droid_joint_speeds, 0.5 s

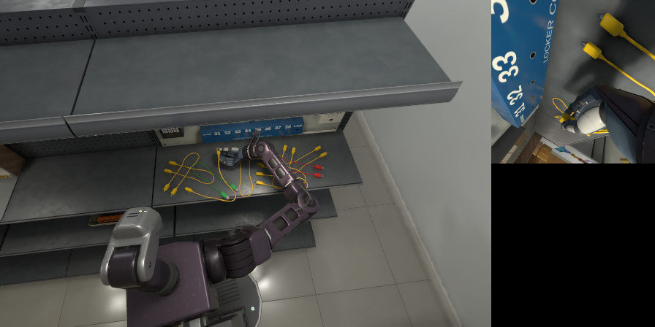R joints 31 59 -32 90 115 -58 117, 525 -207 1133, 42 90 12, 2 12 -99, 9, tips 14 26 106, 19 48 107, 3 48 106, -10 45 102, -23 41 91. Torso joints 837. Base. Camera -45 -162 2001, 48 -13 -87, -27 -96 -1

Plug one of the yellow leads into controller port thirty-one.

[0.08, -0.06, -0.02, -0.12, -0.04, -0.04, -0.03, 1.00, 0.000, 0.000, 0.000, 0.000, 0.000, 0.000, 0.000, 0.000, 0.000, 0.000, 0.000, 0.000, 0.000, 0.000, 0.000, 0.000, 0.000, 0.000, 0.000]
